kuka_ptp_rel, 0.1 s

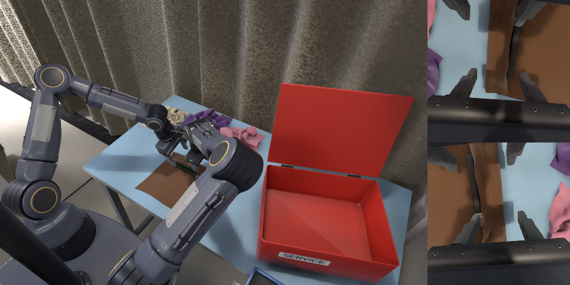R joints 3 47 31 95 -54 47 -35, 528 -43 66, 22 15 -96, 98 -1 22, 65. L joints 11 49 41 99 -63 51 -28, 511 51 61, 22 -15 -96, -98 -1 -22, 74. Torso joints 518. Base. Camera -18 -448 868, 59 37 -72, 54 -84 0

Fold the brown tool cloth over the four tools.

R: PTP_REL {A1 0.20, A2 2.08, A3 1.01, A4 -3.88, A5 2.61, A6 3.63, A7 -2.85}
L: PTP_REL {A1 0.26, A2 1.67, A3 0.76, A4 -3.00, A5 2.87, A6 2.93, A7 -2.94}
